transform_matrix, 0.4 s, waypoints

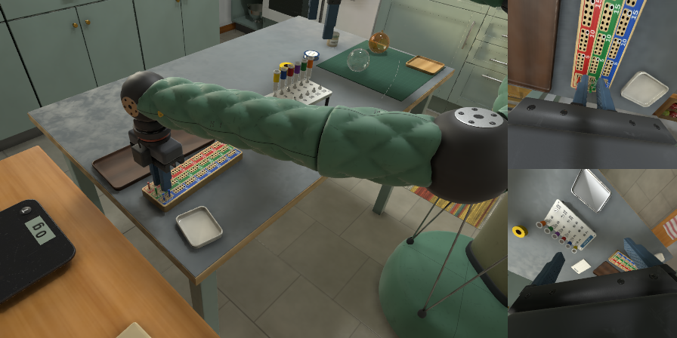R 655 -201 1098, 0 0 -100, 0 100 0, 110. L 1029 13 843, 0 1 -100, -66 75 0, 16. Camera 940 592 1386, -14 -73 -66, -99 15 4
right matrix: -1.000 0.000 -0.002 0.655 0.000 1.000 0.000 -0.201 0.002 0.000 -1.000 1.098; gripper: 0.110
left matrix: -0.753 -0.658 0.001 1.029 -0.658 0.753 0.005 0.013 -0.004 0.004 -1.000 0.843; gripper: 0.016

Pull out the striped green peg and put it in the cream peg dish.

right matrix: -1.000 0.000 -0.001 0.655 0.000 1.000 -0.001 -0.201 0.001 -0.001 -1.000 1.098
left matrix: -0.759 -0.651 0.001 1.029 -0.651 0.759 0.006 0.013 -0.004 0.004 -1.000 0.840; gripper: 0.000
